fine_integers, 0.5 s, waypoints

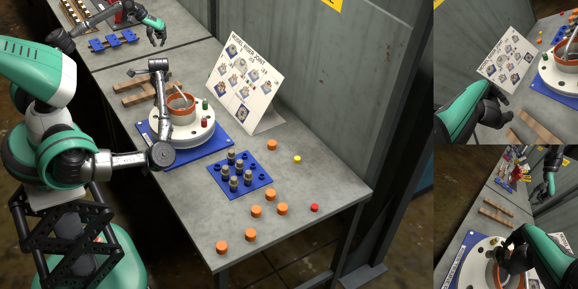R 469 97 1078, 4 -2 -100, 27 96 0, 10, tips 16 30 124, 16 65 125, 6 45 63, -10 43 56, -22 42 51. L 589 364 1116, 1 1 -100, -89 45 0, 5, tips 15 -33 124, 15 -61 125, 7 -43 74, -10 -40 66, -22 -39 60. Base. Camera -23 -1310 2220, 34 63 -70, 88 -48 -1
46907,9669,107819,4232,30721,-157,1006,1555,2992,12396,1574,6538,12508,642,4458,6321,-994,4258,5626,-2218,4190,5056,58925,36378,111598,-16411,26699,21,468,1514,-3251,12441,1538,-6122,12550,653,-4315,7405,-985,-4010,6580,-2154,-3913,5955,0,0,0

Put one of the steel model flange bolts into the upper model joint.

52169,19329,104819,8337,27711,-1074,0,1681,4627,11911,1795,4926,11991,640,4465,6321,-1006,4237,5652,-2187,4193,5046,58897,36374,111632,-16332,26846,22,520,1445,-3200,12450,1501,-6153,12552,642,-4335,7356,-986,-4009,6588,-2109,-3908,5857,-57,8,-1
